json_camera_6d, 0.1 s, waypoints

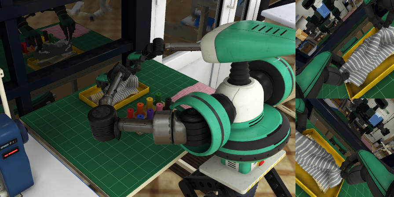R -77 -131 1687, -15 74 66, -84 -45 31, 0, tips 14 41 123, 23 53 125, 6 53 124, -10 43 56, -22 42 51. L -187 -33 1567, -16 74 66, 59 60 -54, 0, tips 16 -41 123, 24 -57 125, 5 -56 125, -10 -43 56, -22 -41 51. Base. Camera 1764, 4 -82 -57
{"right": {"position": [-0.077, -0.131, 1.687], "rotation": [-0.527, 0.500, -0.688, -0.836, -0.451, 0.312], "gripper": 0.000, "thumb": [0.014, 0.041, 0.123], "index": [0.023, 0.053, 0.125], "middle": [0.006, 0.053, 0.124], "ring": [-0.010, 0.043, 0.056], "little": [-0.022, 0.042, 0.051]}, "left": {"position": [-0.187, -0.033, 1.567], "rotation": [0.794, -0.303, 0.527, 0.588, 0.604, -0.538], "gripper": 0.000, "thumb": [0.016, -0.041, 0.123], "index": [0.024, -0.057, 0.125], "middle": [0.005, -0.056, 0.125], "ring": [-0.010, -0.043, 0.056], "little": [-0.022, -0.041, 0.051]}, "base": [0.000, 0.000, 0.000]}

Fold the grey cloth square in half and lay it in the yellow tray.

{"right": {"position": [-0.073, -0.125, 1.687], "rotation": [-0.525, 0.504, -0.686, -0.838, -0.446, 0.314], "gripper": 0.000, "thumb": [0.017, 0.057, 0.116], "index": [0.022, 0.046, 0.121], "middle": [0.006, 0.045, 0.120], "ring": [-0.010, 0.043, 0.056], "little": [-0.021, 0.041, 0.052]}, "left": {"position": [-0.186, -0.033, 1.567], "rotation": [0.788, -0.302, 0.537, 0.595, 0.598, -0.537], "gripper": 0.000, "thumb": [0.018, -0.059, 0.116], "index": [0.022, -0.047, 0.121], "middle": [0.006, -0.047, 0.120], "ring": [-0.011, -0.042, 0.057], "little": [-0.021, -0.041, 0.052]}, "base": [0.000, -0.001, 0.000]}
